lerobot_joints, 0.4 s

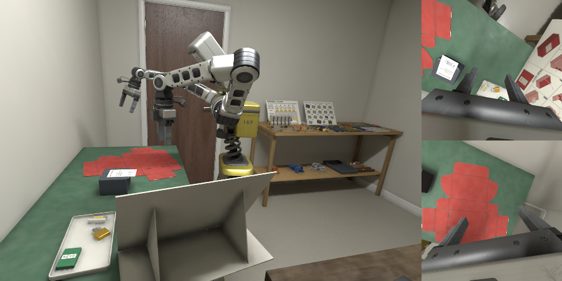R joints 115 30 -105 70 104 -76 -8, 598 -163 304, 33 11 -94, 71 -68 17, 110. L joints 11 129 -4 126 -53 75 56, 295 346 272, 0 0 -100, -50 86 0, 61. Torso joints 464. Base. Camera 157 1174 517, -4 -96 -28, -100 3 6
{"right_j1.pos": 114.9, "right_j2.pos": 29.5, "right_j3.pos": -104.9, "right_j4.pos": 70.5, "right_j5.pos": 103.8, "right_j6.pos": -76.2, "right_j7.pos": -7.9, "right_grip.pos": 100, "left_j1.pos": 10.5, "left_j2.pos": 129.4, "left_j3.pos": -4.2, "left_j4.pos": 126.2, "left_j5.pos": -53.3, "left_j6.pos": 74.6, "left_j7.pos": 56.0, "left_grip.pos": 55, "t1.pos": 464.0, "forward.pos": 0.0, "left.pos": 0.0, "turn_left.pos": 0.0}

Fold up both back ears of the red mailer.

{"right_j1.pos": 112.6, "right_j2.pos": 28.3, "right_j3.pos": -102.6, "right_j4.pos": 64.4, "right_j5.pos": 110.8, "right_j6.pos": -92.2, "right_j7.pos": -1.3, "right_grip.pos": 100, "left_j1.pos": 10.2, "left_j2.pos": 129.4, "left_j3.pos": -4.0, "left_j4.pos": 126.1, "left_j5.pos": -53.3, "left_j6.pos": 74.5, "left_j7.pos": 56.0, "left_grip.pos": 55, "t1.pos": 463.8, "forward.pos": 0.0, "left.pos": 0.0, "turn_left.pos": 0.0}
